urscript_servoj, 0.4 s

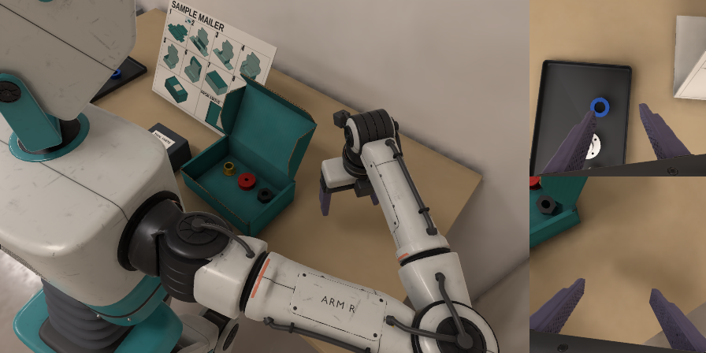R joints 72 84 -63 126 87 -91 1, 382 -364 141, 18 0 -98, 63 -76 11, 100. L joints 102 64 -109 66 98 -69 2, 571 526 109, 27 0 -96, 2 -100 1, 66. Torso joints 313. Base. Camera -92 -424 790, 54 31 -78, 49 -87 0
servoj([1.2603, 1.4644, -1.1045, 2.1925, 1.5220, -1.5804, 0.0160]) # right
rq_move(56) # right
servoj([1.7791, 1.1118, -1.9008, 1.1443, 1.7145, -1.2069, 0.0346]) # left
rq_move(123) # left
set_torso([0.313])
set_base([0.000, 0.000, 0.0000])

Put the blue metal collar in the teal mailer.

servoj([1.2609, 1.4631, -1.1043, 2.1914, 1.5224, -1.5820, 0.0162]) # right
servoj([1.6927, 1.0527, -1.9287, 0.9405, 1.8002, -1.1242, -0.1154]) # left
